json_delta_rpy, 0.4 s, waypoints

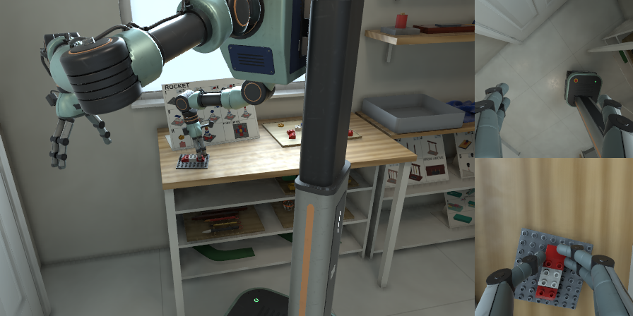R 469 -247 35, -17 -9 -98, -70 71 6, 20, tips 0 -20 145, 12 12 145, -12 22 147. L 368 396 335, 0 0 -100, 0 -100 0, 126, tips 0 75 145, 12 -74 147, -12 -74 147. Base. Camera -362 973 717, 43 -79 -43, -88 -47 -1

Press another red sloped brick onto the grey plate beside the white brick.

{"right": {"position": {"x": -1.6, "y": -1.0, "z": -13.0}, "rotation": {"roll": -0.1, "pitch": 0.1, "yaw": 0.4}, "grip": 0.03, "thumb": {"thumb_x": 0.0, "thumb_y": 8.0, "thumb_z": -2.6}, "index": {"index_x": 0.0, "index_y": -0.6, "index_z": 0.0}, "middle": {"middle_x": 0.0, "middle_y": -13.1, "middle_z": -3.9}}, "left": {"position": {"x": 0.0, "y": 0.1, "z": 0.0}, "rotation": {"roll": 0.1, "pitch": 0.0, "yaw": 0.0}}, "base": {"forward": 0.0, "left": -0.1, "turn_left": 0.0}}
